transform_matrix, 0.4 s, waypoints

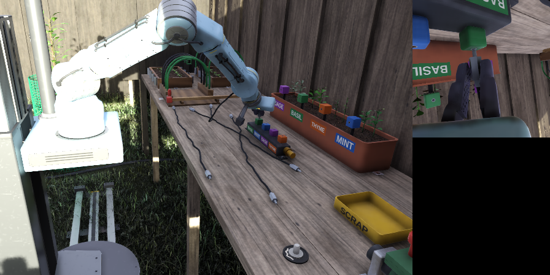R 681 -31 87, 51 49 -70, -72 70 -4, 13. Base. Camera 159 -1092 448, 27 89 -37, 96 -28 3
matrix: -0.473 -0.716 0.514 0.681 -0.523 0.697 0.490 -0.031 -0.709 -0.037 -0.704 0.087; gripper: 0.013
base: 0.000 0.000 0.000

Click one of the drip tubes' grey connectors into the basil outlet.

matrix: -0.478 -0.716 0.509 0.681 -0.520 0.698 0.493 -0.031 -0.708 -0.029 -0.706 0.081; gripper: 0.000
